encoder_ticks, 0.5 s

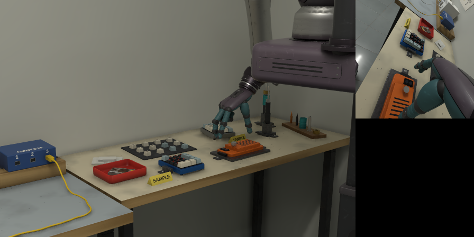R joints 30 73 -17 88 -113 -59 18, 421 -201 894, -1 0 -100, 38 93 0, 96, tips 15 -12 123, 24 105 124, 6 104 126, -9 40 66, -21 39 60. Torso joints 902. Base. Camera -442 1091 1311, 63 -74 -24, -76 -65 0
2389,2882,1850,3049,766,1381,2257,96,15,-12,123,24,105,124,6,104,126,-9,40,66,-21,39,60,902,0,0,2048

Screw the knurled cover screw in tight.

2360,2908,1831,2988,674,1325,2221,69,15,7,125,24,86,125,6,88,125,-10,40,66,-21,39,60,902,0,0,2048
